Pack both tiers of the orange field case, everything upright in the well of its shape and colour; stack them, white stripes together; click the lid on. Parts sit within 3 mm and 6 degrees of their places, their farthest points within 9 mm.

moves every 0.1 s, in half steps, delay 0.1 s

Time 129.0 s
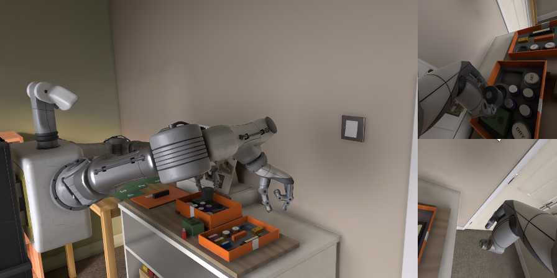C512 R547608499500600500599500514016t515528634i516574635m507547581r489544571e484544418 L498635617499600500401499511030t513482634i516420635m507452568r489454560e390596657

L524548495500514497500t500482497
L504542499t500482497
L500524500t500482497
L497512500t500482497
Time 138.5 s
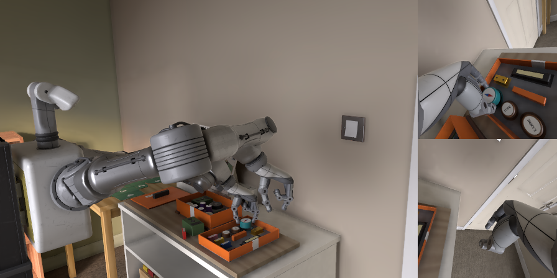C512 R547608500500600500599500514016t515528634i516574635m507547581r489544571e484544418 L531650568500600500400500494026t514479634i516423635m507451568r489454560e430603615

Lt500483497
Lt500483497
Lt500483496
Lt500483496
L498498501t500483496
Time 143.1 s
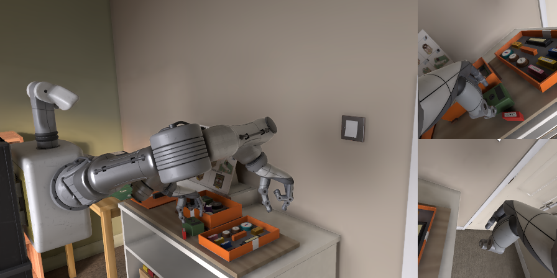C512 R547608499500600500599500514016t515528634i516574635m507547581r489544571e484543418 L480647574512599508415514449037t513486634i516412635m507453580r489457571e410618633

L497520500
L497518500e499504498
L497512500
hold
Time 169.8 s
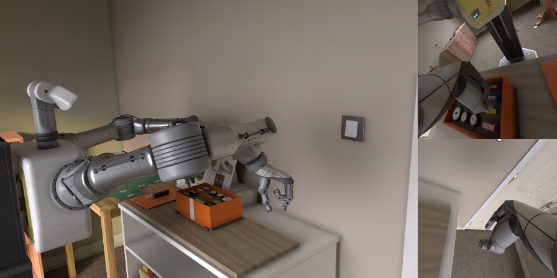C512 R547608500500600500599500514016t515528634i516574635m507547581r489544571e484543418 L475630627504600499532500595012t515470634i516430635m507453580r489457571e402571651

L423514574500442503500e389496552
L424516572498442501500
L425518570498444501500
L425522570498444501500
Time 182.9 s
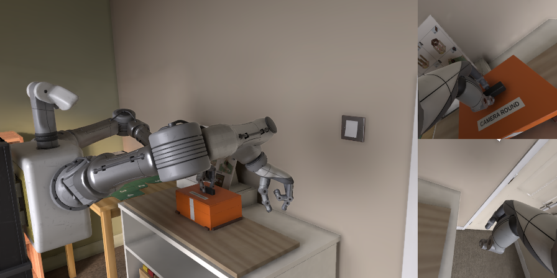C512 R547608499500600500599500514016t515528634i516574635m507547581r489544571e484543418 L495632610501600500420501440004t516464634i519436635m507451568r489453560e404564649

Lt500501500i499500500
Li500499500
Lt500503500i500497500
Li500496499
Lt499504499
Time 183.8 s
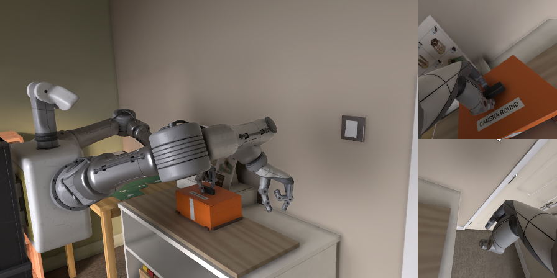C512 R547608499500600500599500514016t515528634i516574635m507547581r489544571e484543418 L495632609501600500420501440014t515471633i516430634m507452569r489454561e404564649

L495452504t498509501i500487501m499500505r500502507
L493438508i500493500m500500506r500501505
L485430519e476456505
L476428531r500500502e464456512
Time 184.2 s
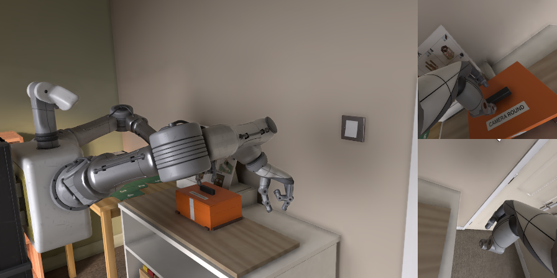C512 R547608499500600500599500514016t515528634i516574635m507547581r489544571e484543418 L494622611501600500420501440031t513482634i516416635m507453578r489456570e402559649

L467432545m500500502e452462519
L462442552e446468521
L463454551
L470466543
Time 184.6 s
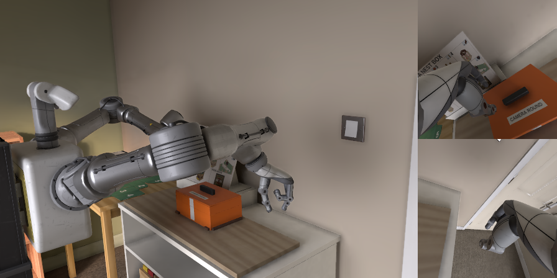C512 R547608500500600500599500514016t515528634i516574635m507547581r489544571e484543418 L488610619501600500420501440032t513482634i516416635m507453580r489456571e392550653

L479480529
L486490515
L493496508
hold
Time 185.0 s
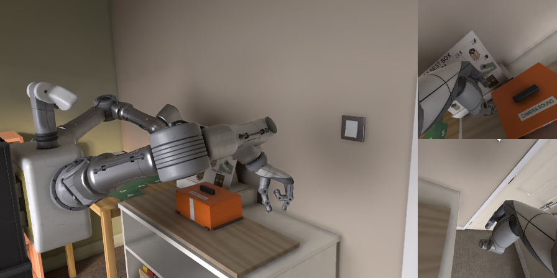C512 R547608499500600500599500514016t515528634i516574635m507547581r489544571e484543418 L484605626501600500420501440032t513482634i516416635m507453580r489456571e385548656

hold
hold
L501502494t500497500i500503500
L506508485t501493500i500506500
L519516468t501490500i500509500
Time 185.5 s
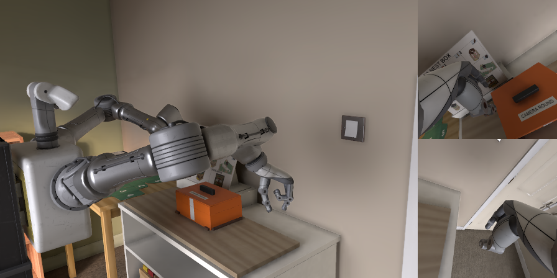C512 R547608500500600500599500514016t515528634i516574635m507547581r489544571e484543418 L484605625501600500420501440030t513481634i516418635m507453580r489456571e385548656

L531526451t502490500i500511500
L538544438t500493499i501507499m500500499r500500499e570522470
L540558437500498500500t500501500i500499500m499500500r500500501e572526466
L528562454t500500501i500500501r500500501
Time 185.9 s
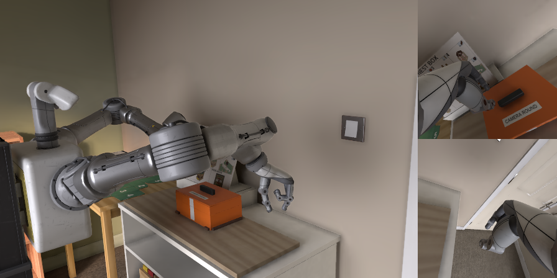C512 R547608499500600500599500514016t515528634i516574635m507547581r489544571e484543418 L492613614500600500420500440013t515470634i517428635m507453580r489456571e395551651

L512556476t500497500i500502500r500500501
L500540493t501483495i502517495m500500497r500500497
L497524500t500498500i499502500m501500500r500500499
L497512500t500495499i500504500m501500500
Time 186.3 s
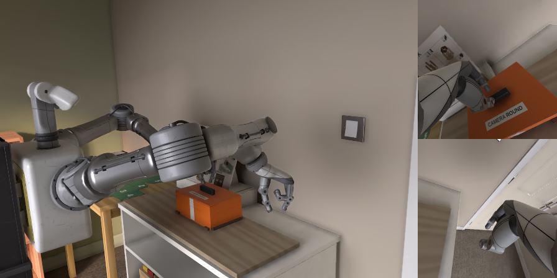C512 R547608500500600500599500514016t515528634i516574635m507547581r489544571e484543418 L495624610500600500421500439002t517463632i518436633m506453579r489456570e403558648

Lt500490497i501509498m500500498r500500498
Lt499505501i499497501m500500501r500500501
hold
Lm500500502
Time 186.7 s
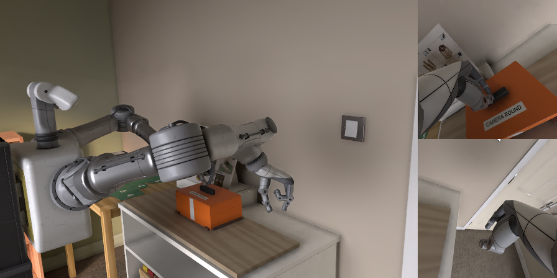C512 R547608499500600500599500514016t515528634i516574635m507547581r489544571e484543418 L495625609500600500420500439001t517462633i517436634m507453579r489457570e404559648

Lt499504501
L496500501t500501500i500499500
L498512501
L498522501501502502500
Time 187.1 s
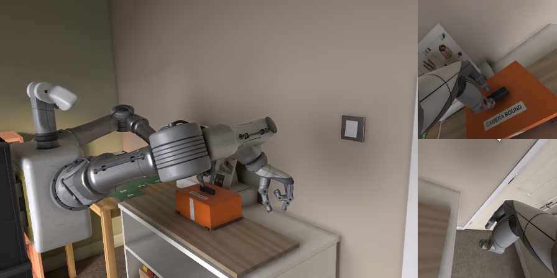C512 R547608499500600500599500514016t515528634i516574635m507547581r489544571e484543418 L495625609500600500420500439011t515469634i516430636m507453580r489456571e403559648

L498526501
L498524501
L497518500
L496510501
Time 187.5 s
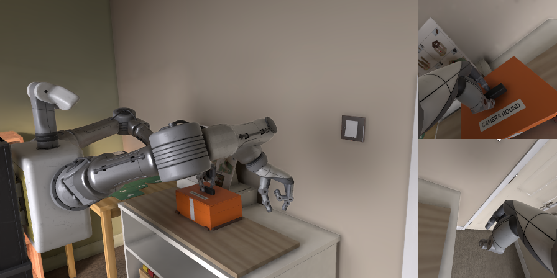C512 R547608499500600500599500514016t515528634i516574635m507547581r489544571e484543418 L495631610499600501420500440012t515469634i516430636m507453580r489456571e404563648

hold
L497498500
Lt500498500i500502500
Lt501495500i501505500
L497500500
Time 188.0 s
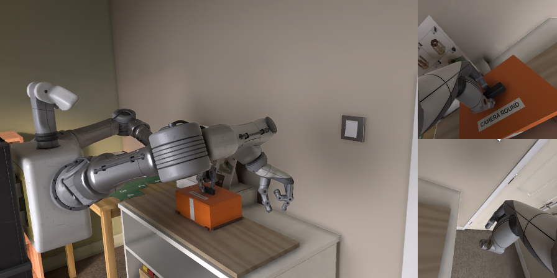C512 R547608499500600500599500514016t515528634i516574635m507547581r489544571e484543418 L495632610499600501420500440011t515469634i516431636m507453580r489456571e404564649

Lt501496500i501506500
Lt500501500i500506500
Li500506500
Lt501492498i501508497
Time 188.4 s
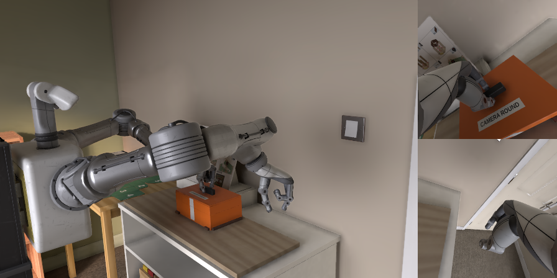C512 R547608499500600500599500514016t515528634i516574635m507547581r489544571e484543418 L495632610500600501420500440007t516467635i517435636m507453580r489456571e404564649

Lt502477493i503519492m500500497r500500497
Lt504466486i506529485
Lt504465485i506531484m500500496r500500497
Lt504466485i506532484m500500497r500500497
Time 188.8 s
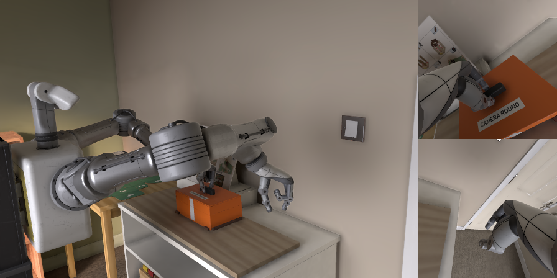C512 R547608499500600500599500514016t515528634i516574635m507547581r489544571e484543418 L495632610500600501420500440003t516464634i517437635m507453578r489456569e404564649

Lt504466485m500500497r500500497
Lt504466485m500500497r500500497
L498498501t504466485m500500497r500500497
Lt504466485m500500497r500499497
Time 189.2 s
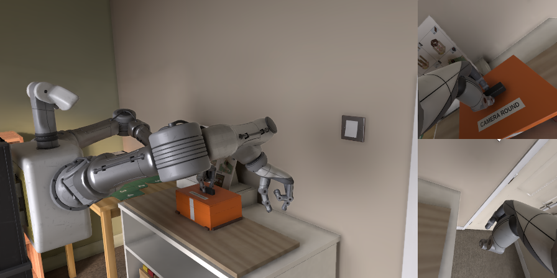C512 R547608499500600500599500514016t515528634i516574635m507547581r489544571e484543418 L495632610500600501420500440003t516464634i518437636m507452574r489456565e404564649

L497504500t504466485m500500497r500499497
L497512500t504466485m500500497
L497520500t504466485m500500497r500499498
L497526500t504466485m500499497e504512499
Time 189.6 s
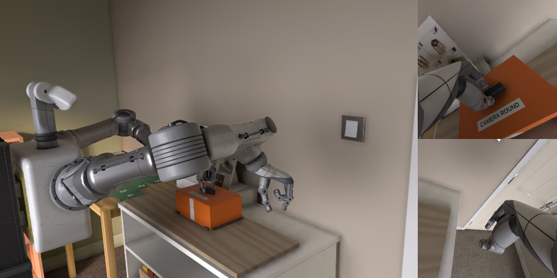C512 R547608499500600500599500514016t515528634i516574635m507547581r489544571e484543418 L495632610500600501420501440003t516464634i518437635m507452570r489455562e404564649

L497532500t504466485r500499499
L497536500t504467485r499499499
Lt504467485
Lt504466485
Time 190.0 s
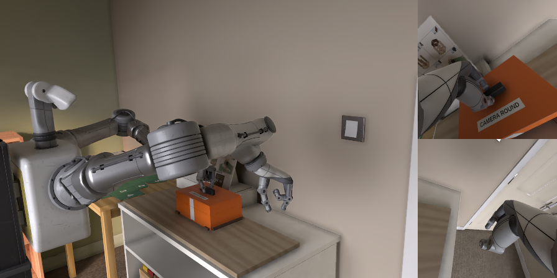C512 R546608499500600500599500514016t515528634i516574635m507547581r489544571e484542418 L495633610501600501420502440004t516465634i518438635m507451568r489454560e405565649

Lt504466486
Lt504466486
L497532500t504466486
L497522500t504466486
L497508500t504466486
L496500498t504466485
L496494498t504466485
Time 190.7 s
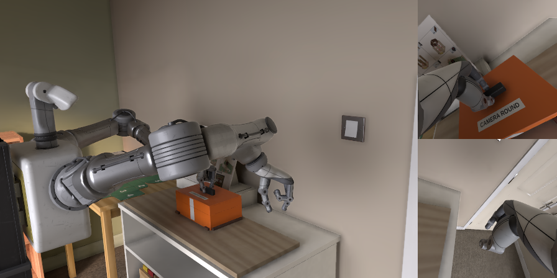C512 R547608499500600500599500514016t515528634i516574635m507547581r489544571e484543418 L495632610500600501420500440004t516465634i518438635m507451568r488454560e405564648

L496492498t504466485
L496490498t504466485i506532483
Lt504467485
Lt504467485
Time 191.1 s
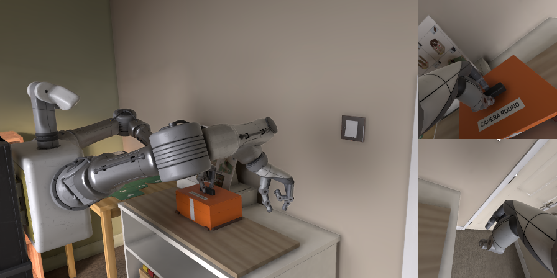C512 R547608499500600500599500514016t515528634i516574635m507547581r489544571e484543418 L495632609499600501420500440004t516464634i517437635m507451568r488454560e405564648

Lt504467485
Lt504467485
Lt504467485
L498496501t504467485
L498500501t504467485
L496502501t504467485
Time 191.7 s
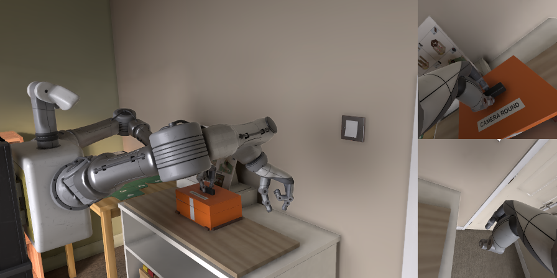C512 R547608500500600500599500514016t515528634i516574635m507547581r489544571e484543418 L495632610499600501420500440004t516464634i517437635m507451568r488454560e404564649

Lt503474491i505525489
L497500500t501491498i502509497
Lt500501500i500499500
hold
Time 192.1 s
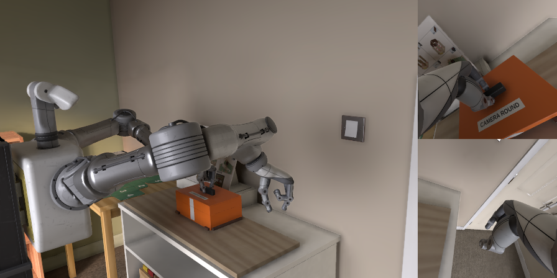C512 R547608499500600500599500514016t515528634i516574635m507547581r489544571e484543418 L495632610500600501420500440005t516465634i517437635m507451568r488454560e404564649

Lt500500499
Lt500500499i500499500
Lt500502500i500497500
Lt499505500i499493500m500501503r500501503
Lt500504500i499492499m500501505r500501506
